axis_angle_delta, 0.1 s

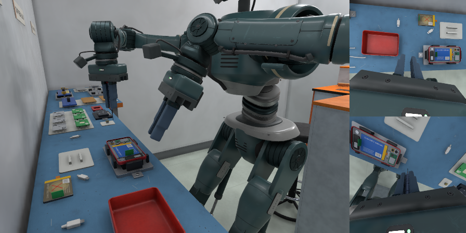R 463 -84 133, -1 0 -100, 63 -78 0, 9. L 438 225 134, 49 -11 -87, -20 -98 1, 16. Base. Camera 592 629 290, -42 -86 -28, -90 44 -2

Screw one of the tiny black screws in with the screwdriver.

right position: 0.6 4.8 -0.8; rotation: -0.02 -0.06 1.00 3.5; gripper: 0.0
left position: 0.0 0.7 0.1; rotation: 0.10 -0.07 -0.99 0.3
base: 0.0 0.0 0.0
